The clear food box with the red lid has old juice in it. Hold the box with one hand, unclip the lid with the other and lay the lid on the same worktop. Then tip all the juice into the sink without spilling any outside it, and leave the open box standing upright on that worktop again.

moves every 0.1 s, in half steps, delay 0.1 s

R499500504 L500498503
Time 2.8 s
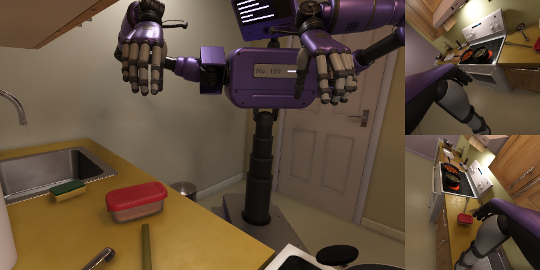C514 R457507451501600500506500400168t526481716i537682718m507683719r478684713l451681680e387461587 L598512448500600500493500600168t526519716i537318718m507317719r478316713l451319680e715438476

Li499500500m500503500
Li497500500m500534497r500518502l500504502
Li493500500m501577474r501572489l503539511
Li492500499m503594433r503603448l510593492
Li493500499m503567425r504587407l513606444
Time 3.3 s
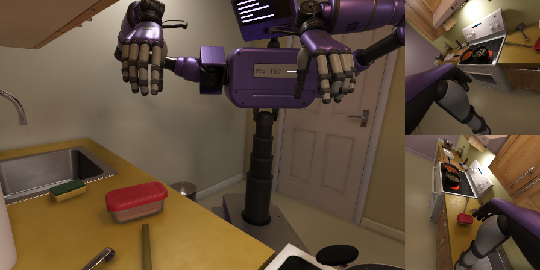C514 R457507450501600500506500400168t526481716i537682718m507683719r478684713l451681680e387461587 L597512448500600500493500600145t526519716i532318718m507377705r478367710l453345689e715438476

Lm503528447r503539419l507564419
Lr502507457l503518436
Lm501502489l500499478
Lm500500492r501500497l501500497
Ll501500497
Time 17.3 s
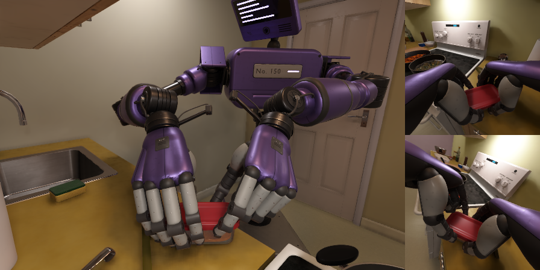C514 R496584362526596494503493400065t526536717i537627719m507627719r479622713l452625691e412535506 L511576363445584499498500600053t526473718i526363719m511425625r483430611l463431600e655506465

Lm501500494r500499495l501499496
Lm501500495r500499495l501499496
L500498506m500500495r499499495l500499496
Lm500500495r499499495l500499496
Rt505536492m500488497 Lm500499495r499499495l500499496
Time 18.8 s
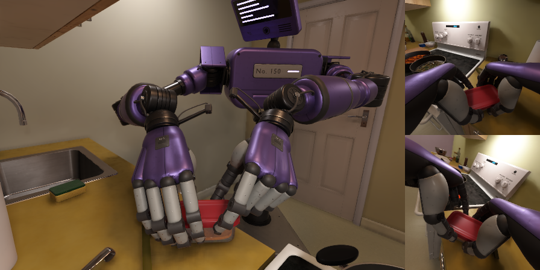C514 R496584362526596494503493400064t527536717i537627719m507626719r479622713l452625691e412535506 L511572363445584499498500600054t525473718i526363719m511421610r482425598l461427589e655504465

L502486504
R500496503 L502492504
hold
L502496504
hold
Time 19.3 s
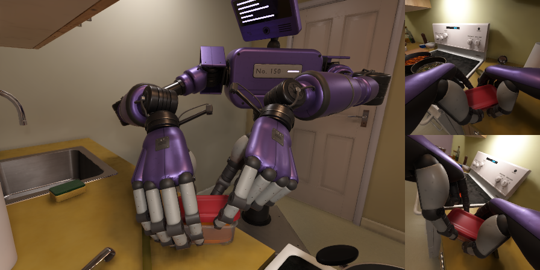C514 R496584362526596494502494400064t527537717i537627719m507627719r479622713l452625691e412535506 L511571363446584499498500600054t525473718i526363719m511421610r482425598l461427589e655503465

hold
hold
Rt502536492 L506496505
L514494505
L531492504
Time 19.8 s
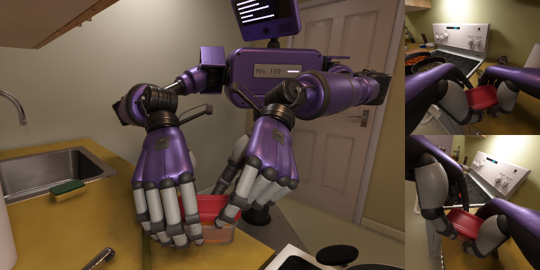C514 R496584362526596494502494400064t527537717i537627719m507627719r479622713l452625691e412535506 L512570363446584498498500600054t525473718i526363719m511421610r482425598l461427589e657503464

L550490504e536504492
L563488505e553502491
L571486505e558506493
L565488505e549508496
L553492504e538508499
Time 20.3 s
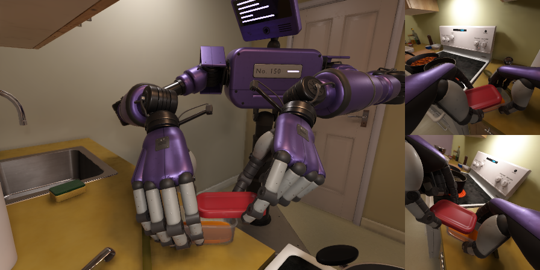C514 R496584362526596495502494400064t527537717i537628719m507627719r479622713l452625691e412535506 L527568363445583496496502600054t525473718i526363719m511421610r482425598l461427589e672502462

L533496505e514508499
L517498505
hold
Lt504462493
hold
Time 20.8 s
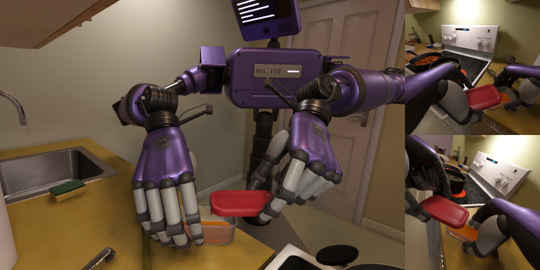C514 R496584362526596494502494400064t527537717i537628719m507627719r479622713l452625691e412535506 L534567363445584498498500600054t525473718i526363719m511421610r482425598l461427589e681502461

hold
R499496504 L500496503
R497494506t501535492 L502494504
R492492512 L502490504
R487488521500502500500 L500486503
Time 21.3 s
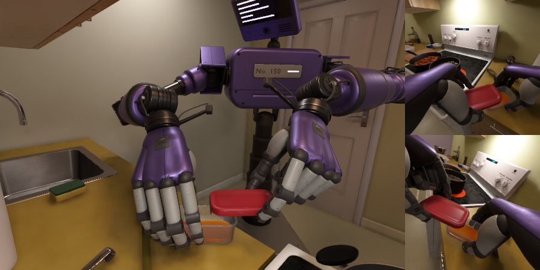C514 R495583363526596494502494400064t526537717i537627719m507627719r479622713l452625691e412534507 L534566363445584499498500600054t526473718i526363719m511421610r482425598l461427589e681501461

R476484532500506500500 L499482504
R468480544501508499500 L500480506
R458474556501510499500 L500478506
R450470562501510499500 L500478503
R440468567503512500500 L499480504
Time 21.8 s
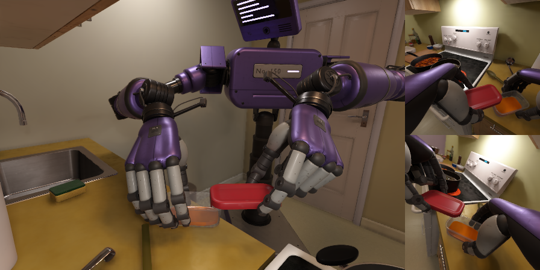C514 R487578373526596491494492401064t526537717i537627719m507627719r479622713l452625691e404530516 L534562363446584499498500600054t526473718i526363719m511421610r482425598l461427589e681499461

R433468569506514500500 L499480504
R426470568506514500500 L495484503
R420474565506514500500e469444550 L484488499e466502502
R413480564506514500500 L464500495499498501500e445508504
R410486564506512500500 L446512489e420518509
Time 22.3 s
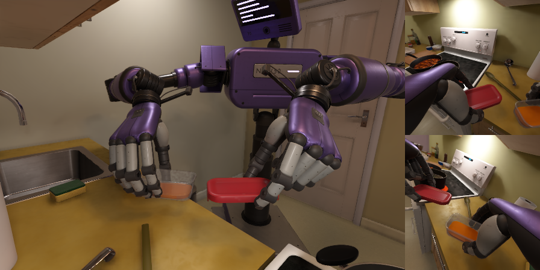C514 R468570391524596486480491402064t526537717i537627719m507627719r479622713l452625691e390512538 L531559362445584499498500600054t526473718i526363719m511421610r482425598l461427589e678497461

R410492564506512500500 L436530488
R410492562506512500500 L436540488497496500500
R410492562506512500500 L447552490
R410490562504514501500 L460562494493494502500
R411492563503514503500 L476568497e446548521
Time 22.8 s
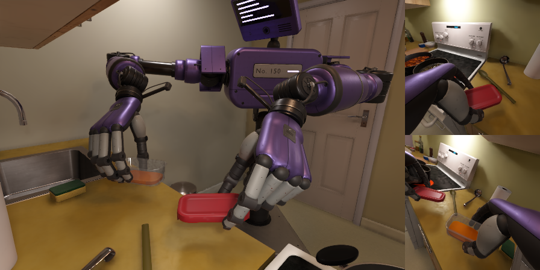C514 R442568410524596484467493406064t526537717i537627719m507627719r479622713l452625691e384474565 L514572359447585502499497600054t526473718i526363719m511421610r482425598l461427589e653504465

R411490563503514503500 L484566499e451548518
R411490563504514501500 L494550500495494503500e464542516
R413492561504514501500 L499534504
R413492561503514503500 L502516504
R413492561503514503500e510476525 L502506504t502467494i503533494
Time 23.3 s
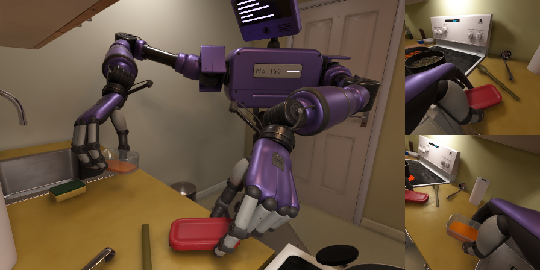C514 R421567425522596481456493410064t526537717i537627719m507627719r479622713l452625691e389453580 L511584358445584499497499600054t526473718i526363719m511421610r482425598l461427589e649510467

R413492561504514501500 Lt501486499i501514499
R414494560504514501500 L502500507t500501500i500499500l500500501
R414494560504514504500 Lt500502500i500498500l500500501
R416494561504514504500 Lt500503500i500497500l501500500
R417498560503514503500 L502492504t500504500i500497500l501500500
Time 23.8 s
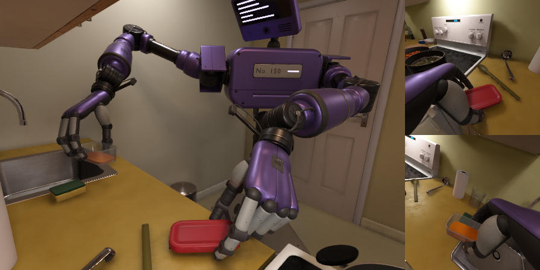C514 R395565443519596479444493417064t526537717i537627719m507627719r479622713l452625691e396439597 L511585358445584498496500600059t526476718i525360719m511421610r482425598l461427589e649510468

R421506555504512501500 L502486504t500511500i501490500m500502507r501503504l502503504
R425516551506510503500 L502472504t500511500i501490500m500501510r501505507l501502505
R432524546506506505500 L504458504t500508500m500501510r501503511l501503510
R434534543507504507500 L513444509m499500511r500501507
R438544539510502507500 L526436516m499501509r499501504l501501504e525474490
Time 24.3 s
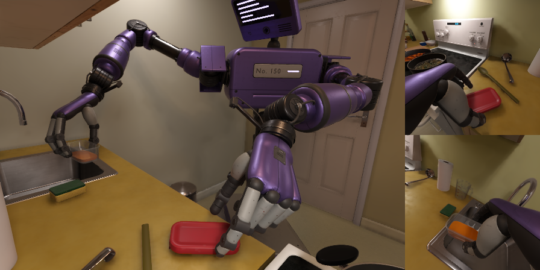C514 R376570455516597480439494421064t526537717i537627719m507627719r479622713l452625691e400434601 L512578358445584497495500600074t526487718i526350719m511423620r483429607l462431597e651508467

R444554536510502507500 L546438517m500501508r499500504l501500503
R447560533509500508500 L562438521l501500503
R447560533508500509500 L571440526m500500502r500500504
R448558531509500508500 L574440529r500500504l501500503e576478490
R448558531509498508500 L568450526l501501502e562478494
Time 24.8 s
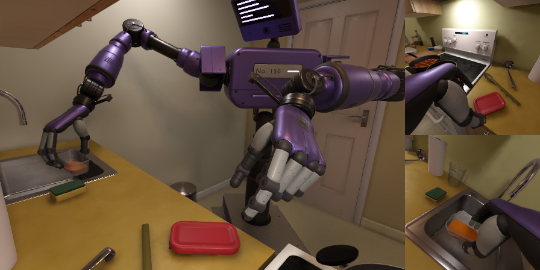C514 R358587465512599489440498420064t526537717i537627719m507627719r479622713l452625691e397436591 L529559363445583494494503600075t526488718i526350719m511424630r483430614l463431603e676497461

R449558530506498508500 L558456519r500500502e548484497
R456552528506500508500 L540472515
R460546526506502508500 L522482512
R468534517505500507500 L509492508
R477524511
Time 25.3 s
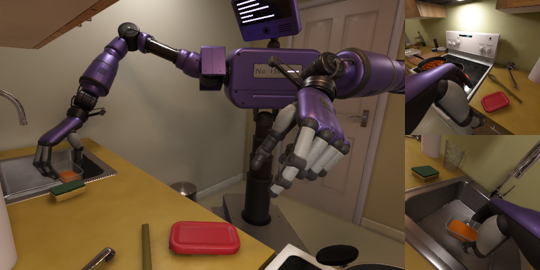C514 R347601472507600495441500419064t526537717i537627719m507627719r479622713l452625691e393442586 L538552366445583496495501600075t526488718i526350719m511424630r483430616l463432604e687493461

R485514508502500504500
R493506507
R499500504
hold
hold
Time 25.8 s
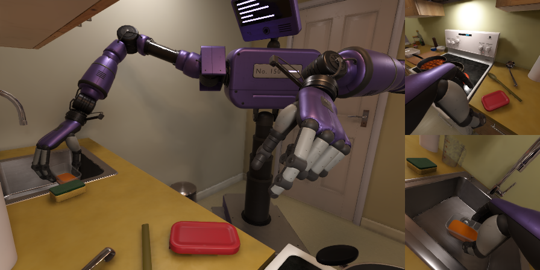C514 R344604474506600496442500419064t526537717i537627719m507627719r479622713l452625691e392445586 L538552367445584498496500600075t526488718i526350719m511424630r483430616l463432604e687493461

hold
hold
R500498503500500500500
hold
R501496501501500501500
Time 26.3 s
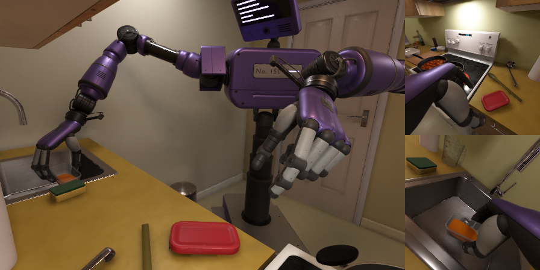C514 R344604473505600496441500419064t526537717i537627719m507627719r479622713l452625691e392446586 L538552366445584498496500600075t526488718i526350719m511424630r483430616l463432604e687493461

R500494500504498504500
R499492499507492507500
R497490497512488508500
R495488493515488511500
R497486489516486515500
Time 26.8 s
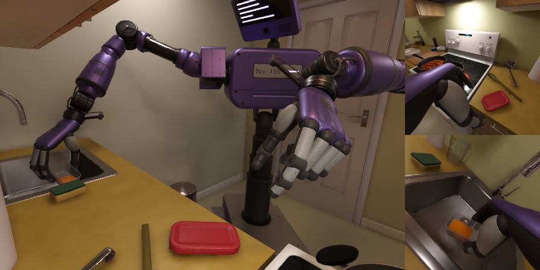C514 R342602473499600506447505415064t526537717i537627719m507627719r479622713l452625691e394439575 L538552366445584498496500600075t526488718i526350719m511424630r483430616l463432604e687493461

R497486489517484518500
R498486490517484518500
R499486489515484516500
R501486487512482516500
R502488489512482516500
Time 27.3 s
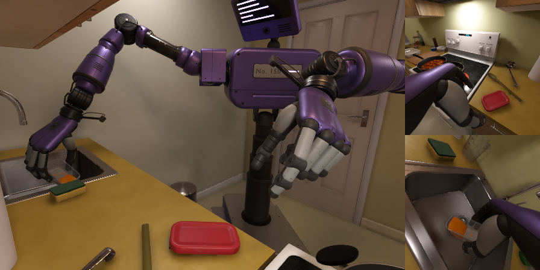C514 R341599470482596521458512410064t526537717i537627719m507627719r479622713l452625691e396435567 L538552366445584498496500600075t526488718i526350719m511424630r483430616l463432604e687493461

R505488488514484518500
R505490488512484519500
R506490487511484518500
R508490488511484518500
R511486488512484519500
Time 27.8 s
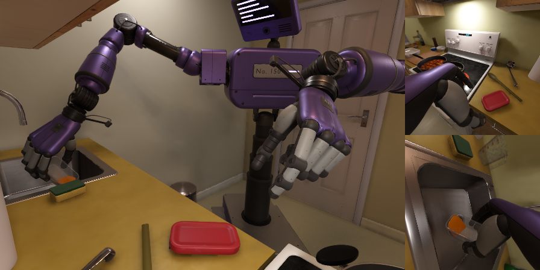C514 R340596466461588529470518406064t526537717i537627719m507627719r479622713l452625691e395436563 L538552366445584498496500600075t526488718i526350719m511424630r483430616l463432604e687493461

R512482489513484522500e495518461
R514480488513484522500
R515478489514484523500
R516478491514486523500
R518480489511486523500
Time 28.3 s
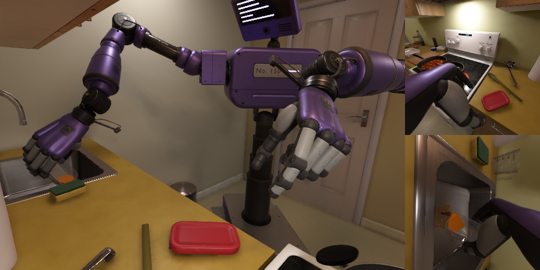C514 R342589462436570532479525405064t526537717i537627719m507627719r479622713l452625691e396438556 L538552366445584498496500600075t526488718i526350719m511424630r483430616l463432604e687493461

R518480489511486523500
R519482490511486526500
R521484492511486526500
R521486495511486526500e492542458
R520486496511486526500e492544458
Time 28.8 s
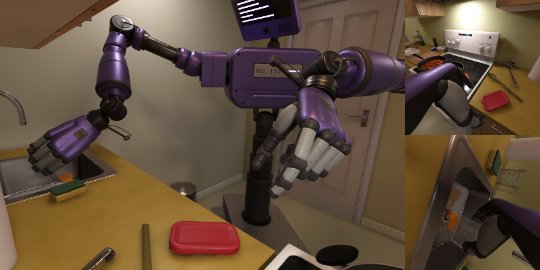C514 R346584459418549529484528405064t526537717i537627719m507627719r479622713l452625691e395441551 L538552366445584498496500600075t526488718i526350719m511424630r483430616l463432604e687493461

R523488499510486525500e491552459
R523490499509486526500e488558462
R523494499509488526500e487566461
R521494500509488526500
R519494503506490524500t503535492m501487496
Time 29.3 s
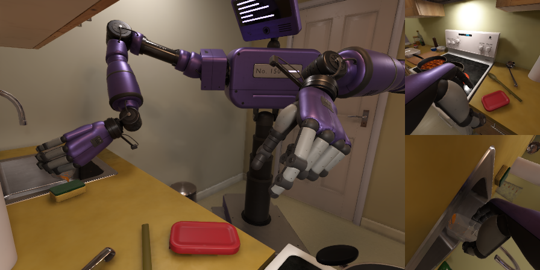C514 R352579456405524520488531406064t526537717i537627719m507627719r479622713l452625691e394449543 L538552366445584498496500600075t526488718i526350719m511424630r483430616l463432604e687493461

R513496506505492518500
R506498505503494511500
R502500504
R500500503501500501500
hold
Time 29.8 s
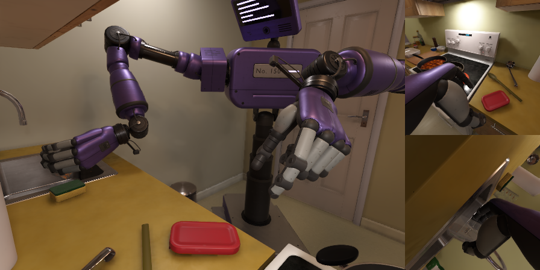C514 R354577456402511514490532406064t526537717i537627719m507627719r479622713l452625691e392456540 L538552366445584498496500600075t526488718i526350719m511424630r483430616l463432604e687493461

L500498503
hold
R500496503
R501494501500502497500
R499494499500504492500
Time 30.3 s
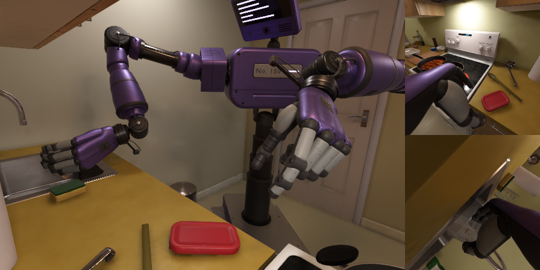C514 R354578456402512515489532406064t526537717i537627719m507627719r479622713l452625691e392456540 L538552366445584498496500600075t526488718i526350719m511424630r483430616l463432604e687493461

R497490495498510485500
R497486492496516478500
R499484489493518472500e499498510
R497484489491520471500e498498511
R497486492488520471500e495504514
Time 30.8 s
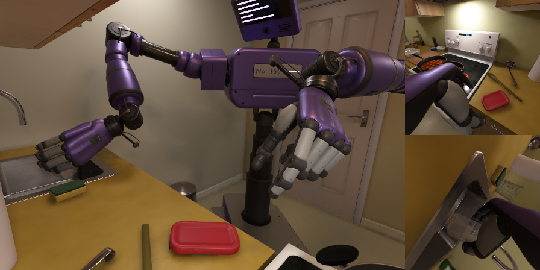C514 R354577455409530528483533407064t526537717i537627719m507627719r479622713l452625691e393451543 L538552366445584498496500600075t526488718i526350719m511424630r483430616l463432604e687493461

R497486495487520472500
R499490499486520474500
R500490497483518474500
R501494499483518474500
R501494501484520475500
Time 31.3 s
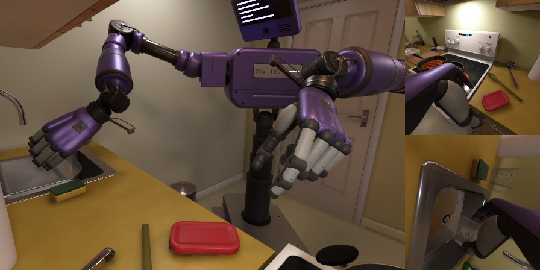C514 R355576454428558539472529408064t526537717i537627719m507627719r479622713l452625691e393446551 L538552366445584498496500600075t526488718i526350719m511424630r483430616l463432604e687493461

R504496504484522475500
R507498504482520476500
R509496505480520477500
R512492505479518478500
R514486502479516478500
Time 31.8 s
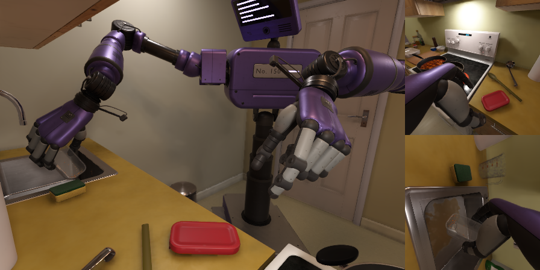C514 R359578454457582539460521411064t526537717i537627719m507627719r479622713l452625691e393443563 L538552366445584498496500600075t526488718i526350719m511424630r483430616l463432604e687493461

R517480499478514477500
R520474496476512476500
R521472495476512476500
R522474493476510476500
R526476491476510476500
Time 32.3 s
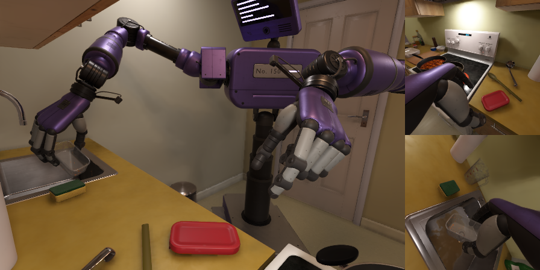C514 R365573452480595523454512412064t526537717i537627719m507627719r479622713l452625691e394437573 L538552366445584498496500600075t526488718i526350719m511424630r483430616l463432604e687493461

R528476490475512477500
R533480487476510479500
R543484482479506481500
R557492473484502485500
R570500464488498489500
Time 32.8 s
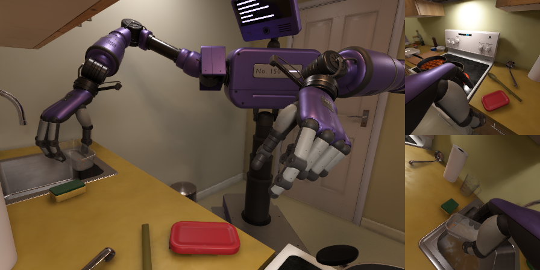C514 R377568445502600501449502414064t526537717i537627719m507627719r479622713l452625691e396436586 L538552366445584498496500600075t526488718i526350719m511424630r483430616l463432604e687493461

R581506457492494491500
R587508454494492492500
R588506453493492493500
R590506454493492493500
R590506454491492492500
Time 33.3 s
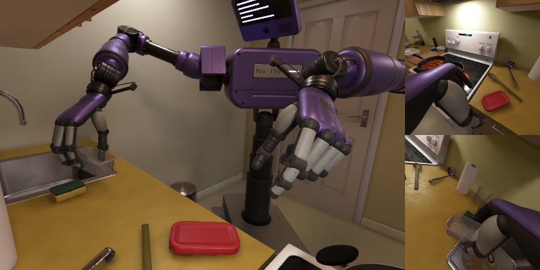C514 R401570432510599494454499411064t526537717i537627719m507627719r479622713l452625691e392445582 L538552366445584498496500600075t526488718i526350719m511424630r483430616l463432604e687493461

R591508453490490491500
R590508454491490492500
R590508454492490491500
R587508454491492489500
R578514457491492492500
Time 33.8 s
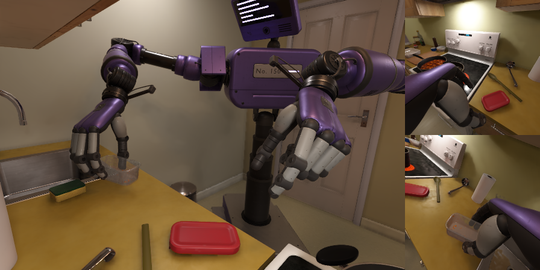C514 R426573418517598489461496408064t526537717i537627719m507627719r479622713l452625691e386462572 L538552366445584498496500600075t526488718i526350719m511424630r483430616l463432604e687493461

R565520467493492493500
R544530478493496493500
R523534489494498495500
R508534500
R499526504
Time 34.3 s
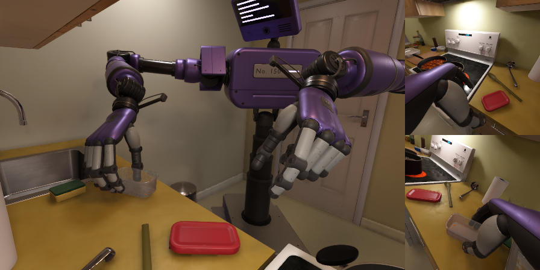C514 R440581410522597486465494407064t526537717i537627719m507627719r479622713l452625691e384478562 L538552366445584498496500600075t526488718i526350719m511424630r483430616l463432604e687493461

R497516506
R497506503
hold
hold
hold
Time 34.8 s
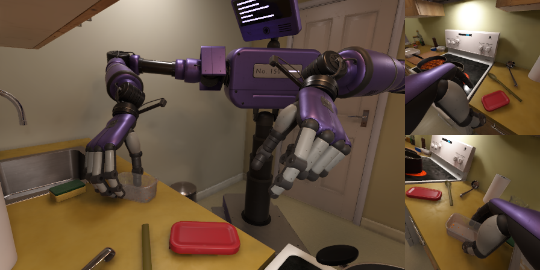C514 R440584410523596485465494407064t526537717i537627719m507627719r479622713l452625691e384479562 L538552366445584498496500600075t526488718i526350719m511424630r483430616l463432604e687493461

Rt502521496i499487498m500492498
R500496503t500504500i500498500m500499500
R500494503t500499500i500501500m500501500r500501500l500501500
Rt500498500i500502500m500503500r500503500l500503500
R499492504t500497500i500504500m500504500r500505500l500505500
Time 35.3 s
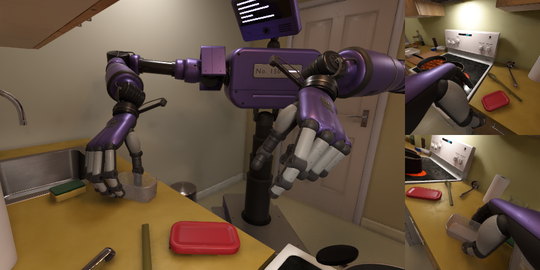C514 R440583410522596485465494407068t526534718i537629719m507628719r479622713l452626691e384479562 L538552366445584498496500600075t526488718i526350719m511424630r483430616l463432604e687493461

R499486504t500494500i500506500m500506500r500509500l500509500
R499472501t500486500i500514500m500513500r500518500l500517500
R499460501t500485500i500515500m500515500r500519500l500519500
R499448504i500510500r500515500
R500442508
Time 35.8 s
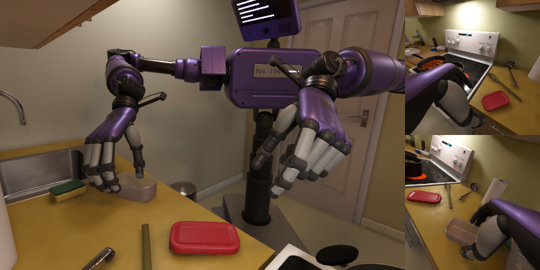C514 R440576410522596485465494407099t526520718i537645719m507644719r478643713l452647691e384476563 L538552366445584498496500600075t526488718i526350719m511424630r483430616l463432604e687493461

R505434518l500502500
R510428528
R513424536
R515428540
R512444535
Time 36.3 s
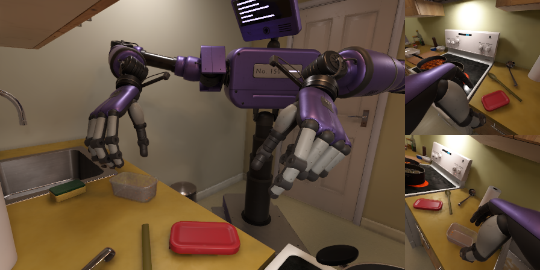C514 R443556417522596484464493407104t526517718i537646719m507647719r478647713l452651691e386462573 L538552366445584498496500600075t526488718i526350719m511424630r483430616l463432604e687493461

R507464525
R502482513
R499492504
hold
R500500503
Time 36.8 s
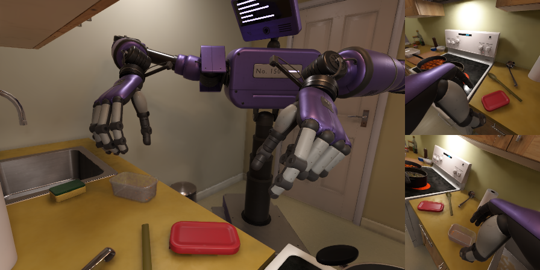C514 R444550420522596485464493407104t526517718i537646719m507647719r478647713l452651691e387458576 L538552366445584498496500600075t526488718i526350719m511424630r483430616l463432604e687493461

hold
hold
hold
hold
hold
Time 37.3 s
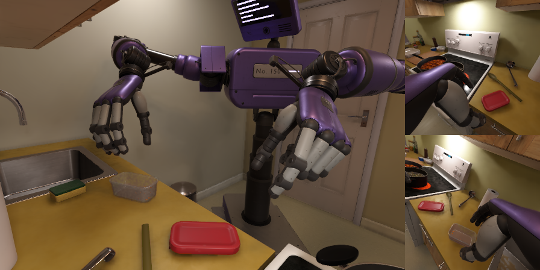C514 R444551420522596485465494407104t526517718i537646719m507647719r478647713l452651691e387458576 L538552366445584498496500600075t526488718i526350719m511424630r483430616l463432604e687493461

hold
hold
hold
hold
hold
